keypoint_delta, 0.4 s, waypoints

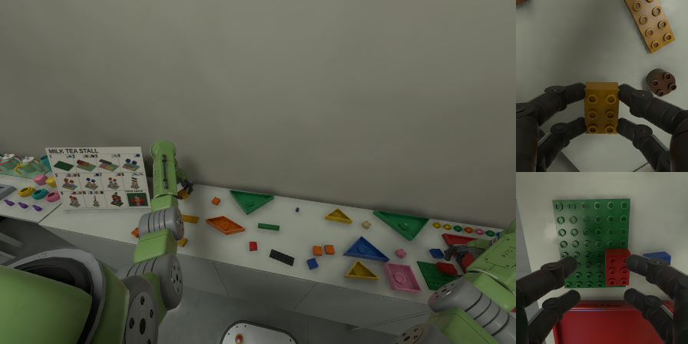R 695 652 200, 1 100 0, 15 -1 99, 43, tips 18 -29 147, 18 30 147, -18 29 147, -18 -30 146. L -362 662 534, 1 100 0, -69 0 -73, 25, tips 18 20 146, 18 -21 146, -18 -21 146, -18 20 146. Base. Camera 733, 0 70 72, 100 0 0

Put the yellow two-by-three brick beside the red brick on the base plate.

R503502499499500496500500505t500501499i500500499m500500500r500500500 L504499499508499511488499489t500473487i500537480m500537479r500464480 B501449500
